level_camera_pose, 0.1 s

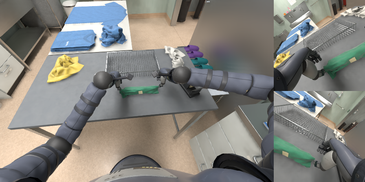R 135 525 441, -14 99 7, -3 -7 100, 33, tips 15 23 124, 21 71 125, 4 70 125, -13 71 122, -27 73 109. L -99 525 417, 14 99 8, 9 7 -99, 32, tips 15 -23 124, 21 -70 125, 4 -71 125, -13 -70 122, -27 -73 109. Base. Head -6 54. Camera 1437, 0 81 58, 100 0 0
R534631360486599507497493600033t500500500i500500500m500500500r500500500l500500500 L475631354514599508509507401032t500500500i500500500m500500500r500500500l500500500 B500500500 E500500

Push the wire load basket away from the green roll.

R534630360486599507497493600033m500500499 L475630354514599508509507401033t500501500m500499500l499499500 E499500
